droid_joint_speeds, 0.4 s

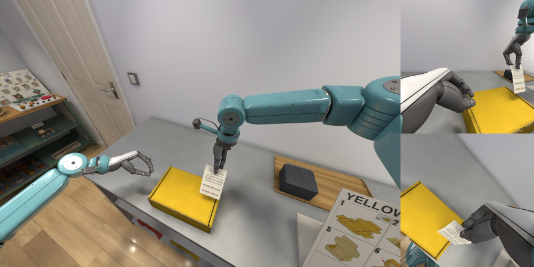R joints 106 27 -105 104 96 -78 100, 405 -75 211, -52 24 -82, 74 -35 -57, 0, tips 15 42 124, 21 52 125, 4 54 125. L joints 25 50 -27 100 105 -52 -2, 444 178 162, -25 -72 -64, -90 42 -12, 2, tips 15 -38 124, 21 -55 125, 4 -56 125. Torso joints 386. Base. Camera 129 -4 603, 77 -4 -64, -5 -100 0

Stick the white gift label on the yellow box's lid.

[-0.06, -0.58, 0.10, -0.35, 0.07, -0.02, 0.23, 1.00, 0.000, 0.000, 0.000, 0.000, 0.000, 0.000, 0.000, 0.000, 0.000, 0.00, 0.00, 0.00, 0.00, 0.00, 0.00, 0.00, 0.98, 0.000, 0.000, 0.000, 0.000, 0.000, 0.000, 0.000, 0.000, 0.000, -0.001, 0.000, 0.000, 0.000]
